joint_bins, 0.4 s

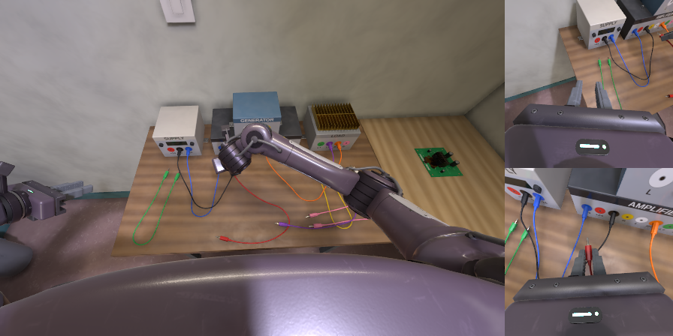R joints 44 13 -63 91 -66 -63 112, 504 58 892, 47 15 -87, 32 -95 0, 12. L joints 55 119 -90 119 -12 17 72, 388 453 986, 65 -31 -70, -42 -91 1, 24. Torso joints 779. Base. Camera 123 -1 1476, 53 -3 -85, -6 -100 0

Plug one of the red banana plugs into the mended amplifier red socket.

135 105 118 75 169 115 133 0 128 128 128 128 128 128 128 56 128 128 128 128
